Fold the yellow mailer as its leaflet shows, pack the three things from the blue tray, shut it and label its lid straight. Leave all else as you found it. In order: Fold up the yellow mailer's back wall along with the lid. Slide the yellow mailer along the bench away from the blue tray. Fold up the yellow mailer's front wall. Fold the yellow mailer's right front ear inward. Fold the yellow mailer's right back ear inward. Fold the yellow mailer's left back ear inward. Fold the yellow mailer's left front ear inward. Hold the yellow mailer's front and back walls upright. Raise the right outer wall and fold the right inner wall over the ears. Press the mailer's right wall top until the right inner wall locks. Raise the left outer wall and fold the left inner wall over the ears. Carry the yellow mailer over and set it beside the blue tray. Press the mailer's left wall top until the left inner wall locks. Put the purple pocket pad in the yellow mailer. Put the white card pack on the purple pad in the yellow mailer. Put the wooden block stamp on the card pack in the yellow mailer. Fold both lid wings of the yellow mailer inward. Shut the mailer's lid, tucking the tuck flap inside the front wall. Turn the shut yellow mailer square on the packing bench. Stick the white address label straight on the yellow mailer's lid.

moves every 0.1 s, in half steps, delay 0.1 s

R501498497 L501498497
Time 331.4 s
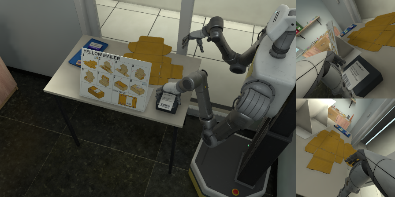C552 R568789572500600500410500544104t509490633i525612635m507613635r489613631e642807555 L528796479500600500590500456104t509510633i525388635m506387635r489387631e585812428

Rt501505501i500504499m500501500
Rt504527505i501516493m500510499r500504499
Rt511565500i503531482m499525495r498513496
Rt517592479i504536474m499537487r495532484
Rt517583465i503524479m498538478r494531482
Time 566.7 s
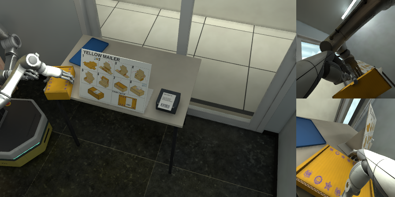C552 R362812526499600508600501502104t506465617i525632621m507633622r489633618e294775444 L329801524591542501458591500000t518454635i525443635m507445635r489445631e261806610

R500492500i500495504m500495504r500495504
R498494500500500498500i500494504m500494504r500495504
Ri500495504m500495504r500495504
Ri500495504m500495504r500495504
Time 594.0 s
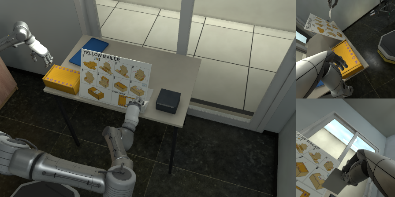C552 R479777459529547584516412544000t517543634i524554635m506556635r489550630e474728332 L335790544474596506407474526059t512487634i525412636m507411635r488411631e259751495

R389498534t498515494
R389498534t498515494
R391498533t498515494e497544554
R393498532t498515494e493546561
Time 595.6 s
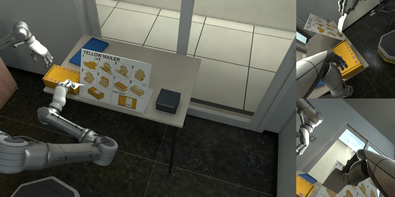C552 R386777488529547584516412544000t517543634i524554635m506556635r489550630e445774390 L334791544474596506407474526059t512487634i525412636m507411635r488411631e259751495

R409498537t496515494e425526566
R429502545500500500500t496515494e433516559
R453504560t496515494e445502555
R473506575t496515494e456492551
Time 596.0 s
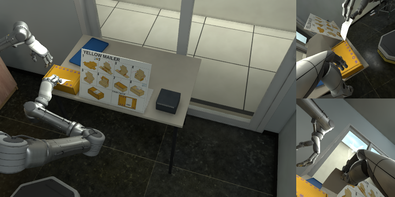C552 R370777499529547583515412544000t517543634i524554635m506556635r489550630e430778403 L334791544475597506407474526059t512487634i525412636m507411635r488411631e259751495

R490510590500502500500t495514494e462484551
R503512601t495514494e463478553
R508510592t495514495e467478547
R509510575501500502500t495515495e472482537
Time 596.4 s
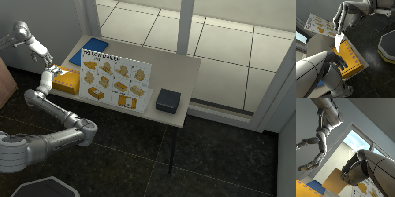C552 R368780518531547583516412544000t517542634i524554635m506556635r489550630e423776411 L334791544475596506407474526059t512487634i525412636m507411635r488411631e259751495

R507516546t495515495
R505522520t495515495
R505514502t495515494
Rt495515494
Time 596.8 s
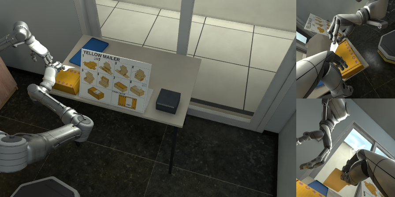C552 R369784527530547583516412544000t517543634i524554635m506556635r489550630e418774416 L334791544475597506407474526059t512487634i525412636m507411635r488411631e259751495

Rt495515494
Rt495515494
Rt495515495
R501498497t495515495
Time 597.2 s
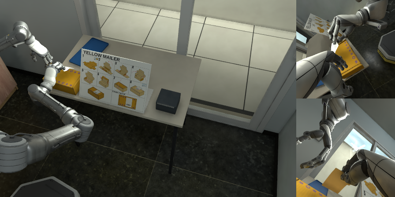C552 R369784527530547583516412544000t517543634i524554635m506556635r489550630e418774416 L334791544475597506407474526059t512487634i525412636m507411635r488411631e259751495

R503498497t495515494
R505498496t495515494
Rt495515494
Rt495515494
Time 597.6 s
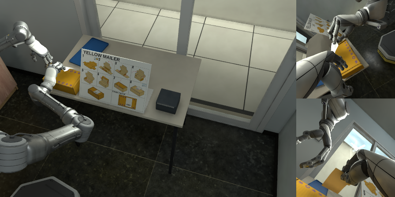C552 R370784527530547583516412544000t517543634i524554635m506556635r489550630e419774416 L334791544475597506407474526059t512487634i525412636m507411635r488411631e259751495

Rt495515494
Rt495515494
R500506500501502502500t495515495 L509496497
R501524504503504508500t495515495 L529496499
R501536502503504509500t495515494 L551496500
R498532494t495515494 L570496501502498499500
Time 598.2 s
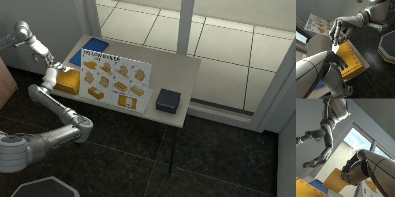C552 R370787527530547583519412543000t517543634i524554635m506556635r489550630e417776415 L337790544475597506407474526059t512487634i525412636m507411635r488411631e262751496

R497526486t495515494 L584494503
R495524480t495515494 L585494501
R494526481t495515494 L575498498
R494526481t495515494 L561508494
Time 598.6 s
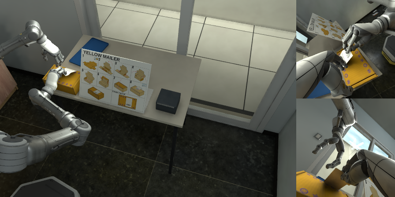C552 R369794525530547583522412542000t517543634i524554635m506556635r489550630e414780412 L355790545475597506407474526059t512487634i525412636m507411635r488411631e280749498

R494526483t495515495e494508494 L548516492
R495526487t495515495e494506496 L540522488
R497520491t495515495 L528528488
R500510494t495515494 L513532489
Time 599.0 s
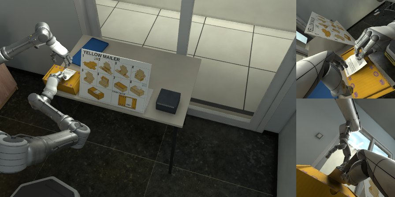C552 R368800522530547583521412542000t517543634i524554635m506556635r489550630e413782411 L365793544475597506407474525059t512487634i525412636m507411635r488411631e286749498

Rt495515494 L502532493
Rt495515494 L498530494
Rt495515494 L498526494
Rt495515494 L501522496
